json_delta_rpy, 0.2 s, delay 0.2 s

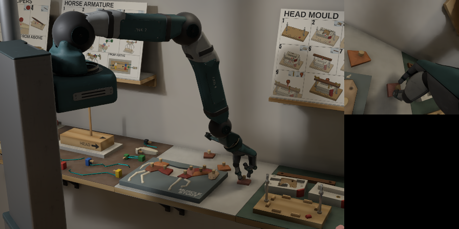R 642 -31 31, 0 0 -100, 100 -8 0, 10, tips 15 29 124, 16 65 126, 6 43 74. Camera -473 -1338 820, 50 80 -31, 84 -54 -2

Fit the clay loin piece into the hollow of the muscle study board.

{"arm": {"grip": 0.01, "thumb": {"thumb_x": 0.1, "thumb_y": 1.7, "thumb_z": 0.0}, "index": {"index_x": 0.0, "index_y": -1.2, "index_z": 0.1}}}
